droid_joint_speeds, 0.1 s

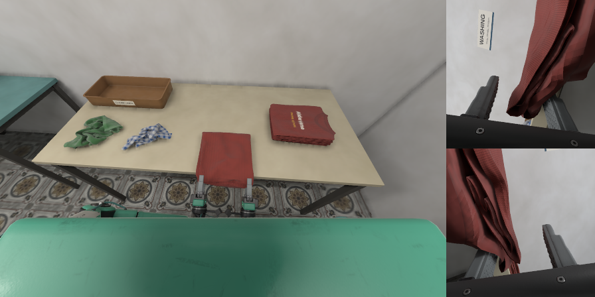R joints 15 30 -91 94 -94 -96 24, 402 -119 818, 93 -6 35, -35 3 94, 55. L joints 24 30 -100 94 -89 -96 27, 418 99 817, 94 -6 34, 34 -1 -94, 55. Torso joints 704. Base. Head 0 55. Camera 125 0 1484, 57 0 -82, 0 -100 0

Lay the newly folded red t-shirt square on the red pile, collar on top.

[-0.03, 0.03, 0.01, 0.15, 0.12, 0.08, -0.12, 0.64, -0.01, 0.08, 0.00, 0.23, 0.20, 0.11, -0.11, 0.64, -0.002, 0.000, 0.000, 0.00, 0.00, 0.00]
